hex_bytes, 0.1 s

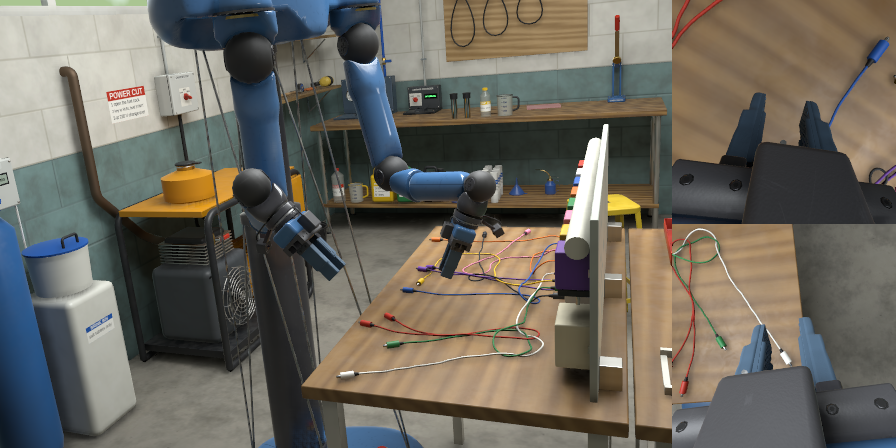R -48 429 1233, 64 73 -22, -33 0 -95, 28. L 216 579 1573, -41 91 2, 4 0 100, 34. Base. Camera 681, -3 27 96, 100 10 0

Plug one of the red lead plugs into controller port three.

800800800800800800B2789D7438417527B6994A2B800800800
